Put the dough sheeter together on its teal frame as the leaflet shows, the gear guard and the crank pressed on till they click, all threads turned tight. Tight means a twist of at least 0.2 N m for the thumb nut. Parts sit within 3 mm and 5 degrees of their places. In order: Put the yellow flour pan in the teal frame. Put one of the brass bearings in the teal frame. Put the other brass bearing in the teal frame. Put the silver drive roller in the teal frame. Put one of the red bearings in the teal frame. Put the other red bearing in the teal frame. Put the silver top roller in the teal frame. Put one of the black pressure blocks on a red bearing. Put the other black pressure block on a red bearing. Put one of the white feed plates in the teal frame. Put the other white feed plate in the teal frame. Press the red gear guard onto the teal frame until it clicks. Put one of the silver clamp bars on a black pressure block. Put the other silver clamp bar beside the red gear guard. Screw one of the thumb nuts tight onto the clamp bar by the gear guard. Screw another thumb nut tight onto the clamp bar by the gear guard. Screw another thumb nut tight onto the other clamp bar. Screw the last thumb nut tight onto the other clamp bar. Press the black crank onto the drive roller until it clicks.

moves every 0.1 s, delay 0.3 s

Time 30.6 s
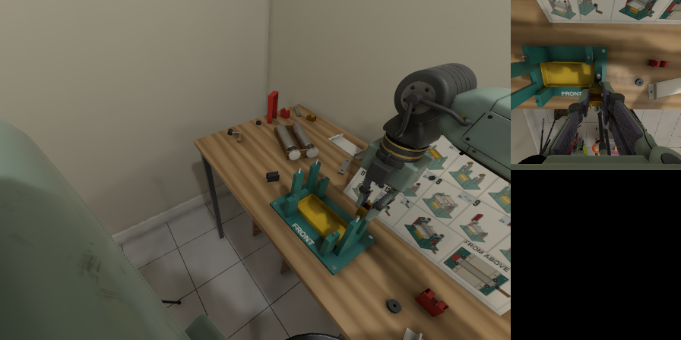C544 R558594319499600500556500417019e593545237 E541544

R500502500
R500499500
R501496499
R502495498
R501496498500501501500
R501498499
hold
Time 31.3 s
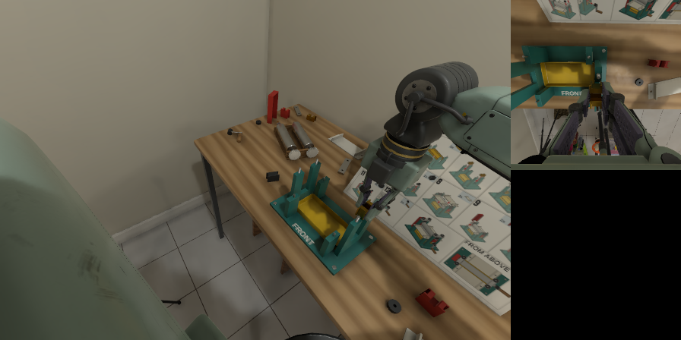C544 R558593319498600499556500417019e593545237 E541544

hold
hold
hold
hold
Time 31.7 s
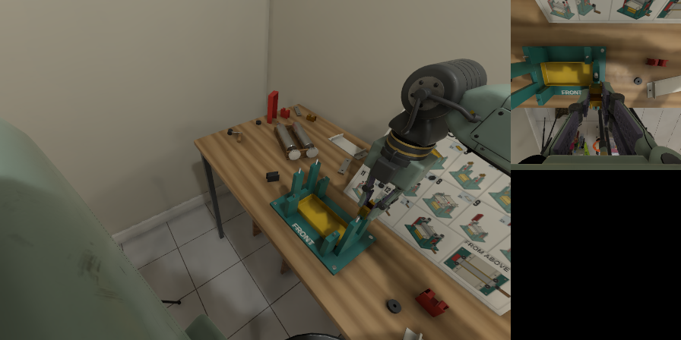C544 R559592318497600499555501417019e593545236 E541544

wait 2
R500501500
R500504499
R500507499
R500508500e502506502
R499507500e502506503
R500507500499499500500
hold
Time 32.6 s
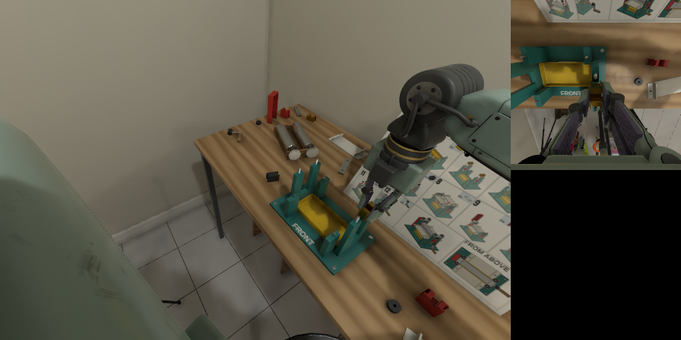C544 R559594318498600500555501417019e593546236 E541544

hold
R499502501
R499498502
hold
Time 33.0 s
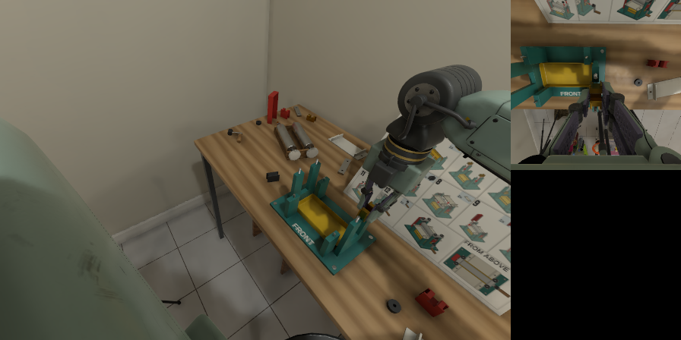C544 R559594318499600500556501417019e594546236 E541544

hold
R500503499
R500506500
R500506500
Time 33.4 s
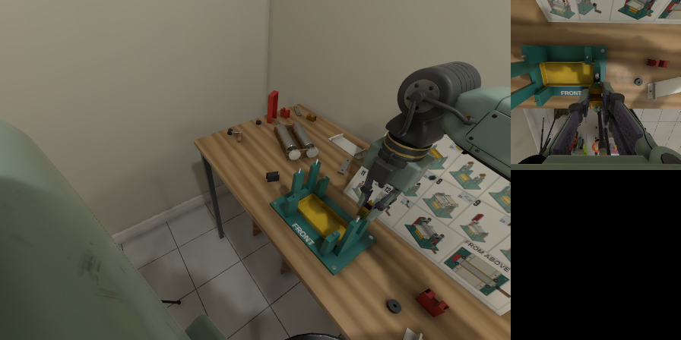C544 R559593319498600499556500417019e594546237 E541544

R500507500
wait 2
R501502499
R502498498
hold
